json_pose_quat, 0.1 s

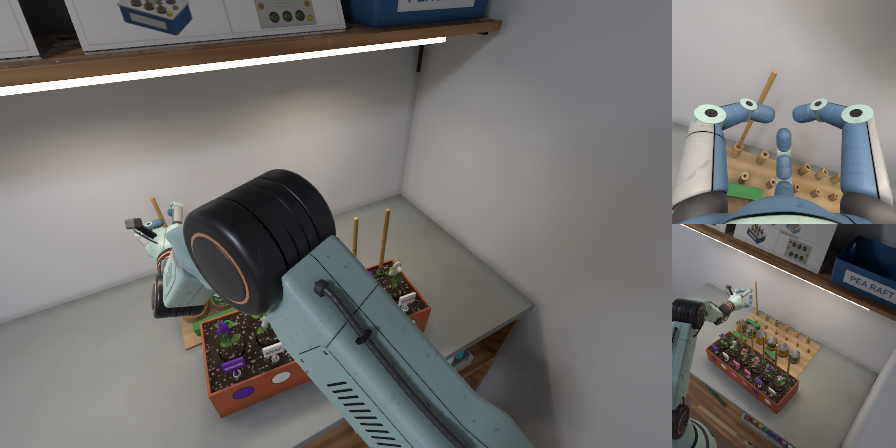R 730 229 1120, 100 -4 -5, -4 -100 -1, 23, tips 0 -20 133, 17 10 133, -17 10 133. Base. Camera 45 170 1574, 68 -37 -63, -48 -88 0
{"arm": {"position": [0.730, 0.229, 1.120], "rotation": [0.012, 0.724, -0.017, 0.690], "gripper": 0.023, "thumb": [0.000, -0.020, 0.133], "index": [0.017, 0.010, 0.133], "middle": [-0.017, 0.010, 0.133]}, "base": [0.000, 0.000, 0.000]}

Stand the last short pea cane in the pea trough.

{"arm": {"position": [0.763, 0.240, 1.116], "rotation": [0.002, 0.726, -0.009, 0.687], "thumb": [0.000, -0.020, 0.132]}}
